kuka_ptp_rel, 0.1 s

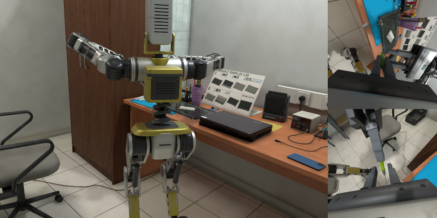R joints 94 48 -93 118 -69 47 -27, 379 -17 959, -1 71 -71, 100 0 0, 30. L joints -57 138 52 119 -32 28 -147, 380 22 964, 0 -75 -67, 0 -67 75, 10. Torso joints 345. Base. Camera -1358 317 1320, 93 -24 -29, -23 -97 4

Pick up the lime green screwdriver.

R: PTP_REL {A1 0.75, A2 1.80, A3 1.33, A4 0.12, A5 2.06, A6 2.03, A7 -1.18}
L: GRIP(0.2)
